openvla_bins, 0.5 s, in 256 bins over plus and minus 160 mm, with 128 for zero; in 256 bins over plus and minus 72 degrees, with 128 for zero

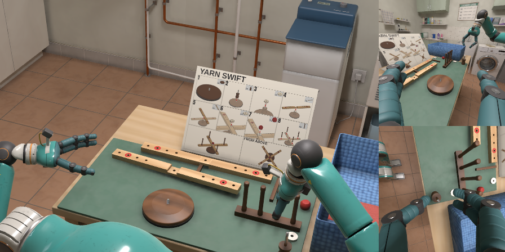R 237 209 1502, -14 61 78, 44 -67 60, 41, tips 0 -30 145, 12 28 146, -12 28 146. L -278 82 1621, 99 2 13, 10 57 -82, 126, tips 0 75 145, 12 -74 147, -12 -74 147. Base. Camera 1225, 2 -82 -57

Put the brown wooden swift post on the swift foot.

146 167 151 105 115 102 98 128 128 128 128 128 128 128 128 128 128 128 128 128 128 128 255 128 128 128 128 128 128 128 128 128 128 128 128
